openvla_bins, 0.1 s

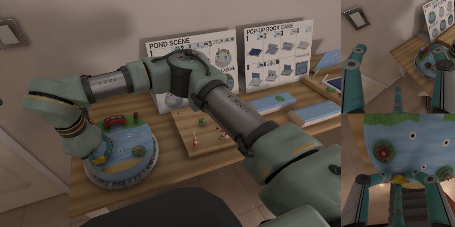R -211 136 492, 6 69 72, 97 13 -21, 34, tips 0 -26 146, 22 13 146, -20 12 147. L -418 -8 341, 19 -30 93, 96 -15 -24, 142, tips 0 82 147, 71 -41 147, -71 -41 147. Base. Head -19 46. Camera 551, 0 -69 -72

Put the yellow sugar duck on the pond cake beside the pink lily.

128 128 128 128 128 128 78 128 128 129 128 128 128 128 128 128 128 128 128 128 128 128 255 128 128 128 128 128 128 128 128 128 128 128 128 128 128
